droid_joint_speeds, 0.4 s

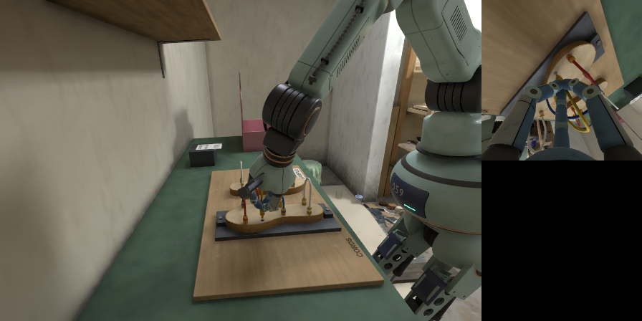R joints -24 39 92 -36 50 124, 526 128 96, 15 -38 -91, 23 -89 40, 0, tips 0 -5 148, 7 4 148, -6 2 148. Torso joints 289. Base. Camera 593 605 393, -4 -93 -36, -100 6 -5

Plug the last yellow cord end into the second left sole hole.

[0.00, 0.04, 0.01, -0.03, -0.04, 0.04, 0.86, 0.000, 0.000, 0.000, 0.000, 0.000, 0.000, 0.000, 0.000, 0.000, 0.000, 0.000, 0.000, 0.000]
